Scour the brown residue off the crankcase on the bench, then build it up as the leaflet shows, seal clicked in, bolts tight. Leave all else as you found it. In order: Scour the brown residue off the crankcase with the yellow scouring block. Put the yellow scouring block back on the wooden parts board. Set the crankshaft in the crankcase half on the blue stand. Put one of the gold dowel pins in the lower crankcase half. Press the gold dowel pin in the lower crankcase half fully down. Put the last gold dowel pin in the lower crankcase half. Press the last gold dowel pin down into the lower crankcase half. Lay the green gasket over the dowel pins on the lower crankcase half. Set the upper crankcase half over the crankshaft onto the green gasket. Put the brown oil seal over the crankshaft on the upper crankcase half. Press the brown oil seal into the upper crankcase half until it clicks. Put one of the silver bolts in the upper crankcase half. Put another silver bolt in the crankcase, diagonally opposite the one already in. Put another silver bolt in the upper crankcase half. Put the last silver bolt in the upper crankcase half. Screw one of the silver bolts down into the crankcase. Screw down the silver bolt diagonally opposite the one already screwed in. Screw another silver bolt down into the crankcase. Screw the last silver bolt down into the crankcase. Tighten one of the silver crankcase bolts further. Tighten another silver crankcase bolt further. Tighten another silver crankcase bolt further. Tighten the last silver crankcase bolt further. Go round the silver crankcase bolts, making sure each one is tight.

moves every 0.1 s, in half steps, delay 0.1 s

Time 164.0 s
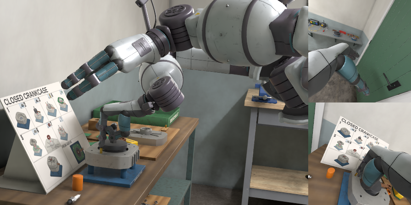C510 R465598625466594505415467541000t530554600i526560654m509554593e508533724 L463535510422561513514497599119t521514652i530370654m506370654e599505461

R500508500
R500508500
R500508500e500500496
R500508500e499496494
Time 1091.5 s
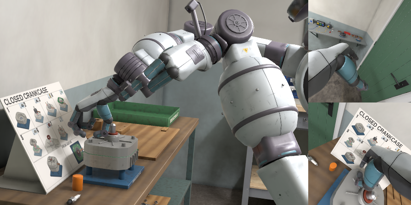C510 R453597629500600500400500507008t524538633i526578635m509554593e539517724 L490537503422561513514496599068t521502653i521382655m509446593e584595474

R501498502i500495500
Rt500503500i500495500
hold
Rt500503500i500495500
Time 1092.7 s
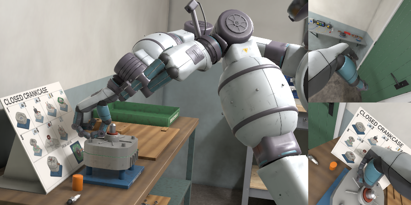C510 R454597629501600499400501507000t524549634i528566636m509554593e540517724 L490537503422561513514496599068t521502653i521382655m509446593e584595475

R503512501502500499500t500502499e497510499
R500506500i500498499m500500496
R500500500500500500500t500503499i500497499 L498500501
R500502500t501505497i501495497m500500496
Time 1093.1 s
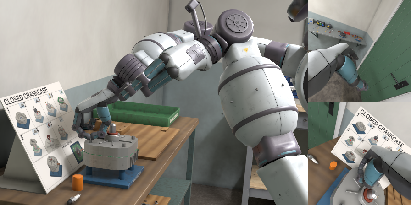C510 R454598629501600500400501507000t524549633i528565635m509555588e539517724 L490537503421561513514496599068t521502653i521382655m509446593e584595474

Rm500500496
Rm500500496
Rm500500496
Rm500500496
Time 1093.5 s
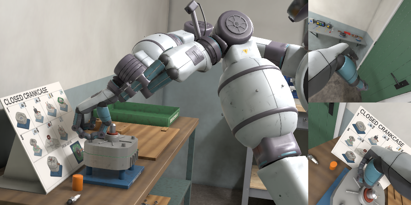C510 R454598629501600500400501507000t524549633i529564635m509555583e539517724 L490537503422561513514496599068t521502653i521382655m509446593e584596475

Rt501503499i500497499m500500496
R500498500501500502500t500501500i500499500m500501499
R500496500t500500499i499500500m500500501
R500496500t500497500i500504500m500500505
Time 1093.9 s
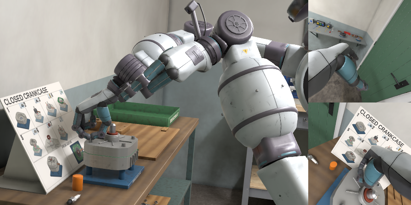C510 R454598629500600500400500507000t524549633i528565635m509555579e539517724 L490537503422561513514496599068t521502653i521382655m509446593e584596475

Rt500491500i499511500m500498509
Rt500489501i498514500m500500511
Rt500491500
Rm500501505
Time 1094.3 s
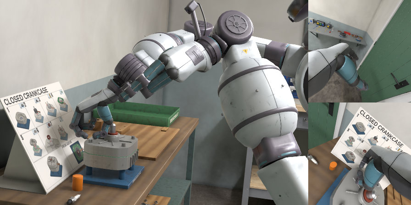C510 R454598629500600500400500507005t524540633i527577635m509554590e539517724 L490537503422561513514496599068t521502653i521382655m509446593e584596475

hold
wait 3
R500504500
R500508500
R500512500
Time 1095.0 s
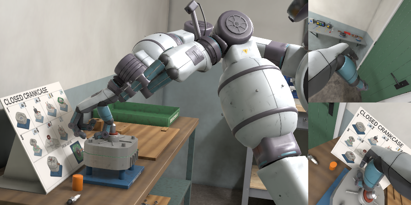C510 R454598629500600500400500507010t524537633i526580635m509554593e539517724 L490537503422561513514496599068t521502653i521382655m509446593e584596475

R500512500
R500508500500502500500
hold
hold
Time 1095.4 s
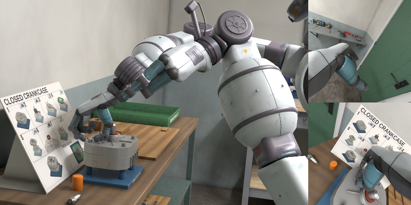C510 R454600629500600500400500507010t524537633i526580635m509554593e539519724 L490537503422561513514496599068t521502653i521382655m509446593e584596475

hold
R500504500
R500506500
R501508502
R501508502
R502510499
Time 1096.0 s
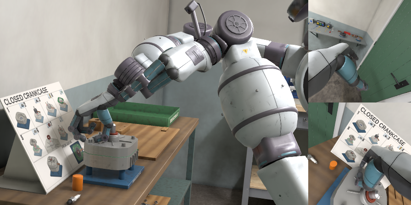C510 R453600629500600500400500508010t524537633i526580635m509554593e539519724 L490537503422561513514496599068t521502653i521382655m509446593e584596475

R502510499502498499500
R500500500500500500500
R500500500i500499501
hold
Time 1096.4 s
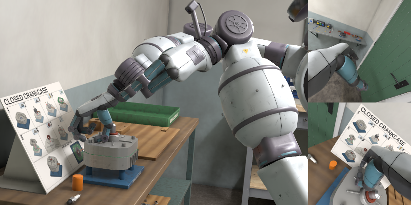C510 R453600630499600500400499507010t524537633i526580635m509554593e539519724 L490537503422561513514496599068t521502653i521382655m509446593e584596475

Rt500501500
Rt500501500
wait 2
R502502499501498497500
R503500496
R503500496501498497500
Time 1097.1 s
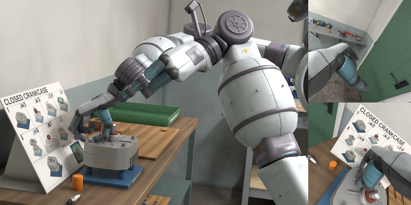C510 R453600630500600500400500507009t524537633i526579635m509554593e539519724 L490537503422561513514496599068t521502653i521382655m509446593e584596475

R501500497
hold
hold
R498500501t500501500i500498500
R497498502500502500500t500504500i501495500
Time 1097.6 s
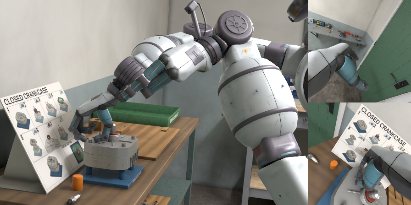C510 R454600629501600500400501507009t524537633i526579635m509554593e539519724 L490537503422561513514496599068t521502653i521382655m509446593e584596475

hold
R500500500t500504500i501495500
R500500500501502502500t500503500i500495500
R500500500501506502500i500495500
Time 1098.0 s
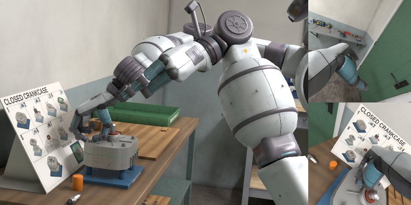C510 R453600629501600500400501507003t524541633i527574635m509554593e539519724 L490537503422561513514496599068t521502653i521382655m509446593e584596475

R500500500500520500500t500498500i500495500
R501500502500532500500t500499500i500499500
R500500500500526500500t501506497i501494497m500500498
Rt502514494i503489493m500499496
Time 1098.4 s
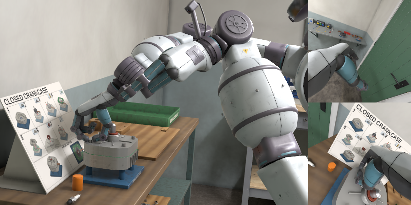C510 R453600629500600500402500520001t524541633i527570636m509554593e538519721 L490537503422561513514496599068t521502653i521382655m509446593e584596475

Rt502518491i503485490
Rt502516492m500500496
Rt502517492i502484491m500500496
Rm500500496
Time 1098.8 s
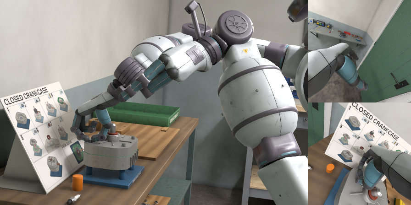C510 R454600630500600500403500525000t525543633i530568635m509554589e537519720 L490537503422561513514496599068t521502653i521382655m509446593e584596475

Ri502484490m500500496
Rm500500496
R499500498
Rm500500496
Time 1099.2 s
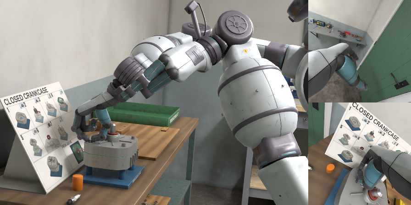C510 R453600629500600500403500525000t524543633i527568635m509554584e537519720 L490537503422561513514496599068t521502653i521382655m509446593e584596475

hold
hold
R502502499500518500500t503518491m500502498e494490481
R502502499500532500500
